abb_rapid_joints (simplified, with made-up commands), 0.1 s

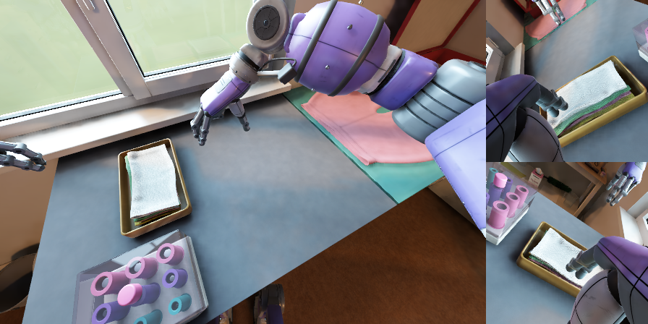R joints 114 24 -77 90 109 -74 -47, 473 46 203, 0 0 -100, -34 94 0, 96, tips 15 -12 123, 24 106 124, 6 106 126, -10 40 66. L joints 95 107 -68 95 133 -75 -77, 345 483 212, 0 0 -100, -50 87 0, 96, tips 15 12 123, 24 -106 124, 6 -106 126, -10 -40 66. Torso joints 345. Base. Head 0 55. Camera 182 0 493, 57 0 -82, 0 -100 0
T_ROB_R: MoveAbsJ [113.9,23.6,-76.6,90.0,108.6,-73.7,-46.6], v10, fine, tool0;
T_ROB_R: g_MoveTo 96.0;
T_ROB_R: Set_thumb [14.8,-12.4,122.9];
T_ROB_R: Set_index [24.1,106.1,124.1];
T_ROB_R: Set_middle [6.0,106.4,125.5];
T_ROB_R: Set_ring [-9.8,39.9,66.5];
T_ROB_L: MoveAbsJ [95.3,106.5,-68.0,94.6,133.4,-75.2,-77.3], v10, fine, tool0;
T_ROB_L: g_MoveTo 96.0;
T_ROB_L: Set_thumb [15.4,11.8,122.8];
T_ROB_L: Set_index [23.7,-105.6,124.3];
T_ROB_L: Set_middle [6.4,-105.8,125.6];
T_ROB_L: Set_ring [-9.8,-39.9,65.9];
Set_torso [344.8];
Set_base [0.0,0.0,0.0];
Set_head [-0.1,55.0];

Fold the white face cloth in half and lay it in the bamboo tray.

Stop;
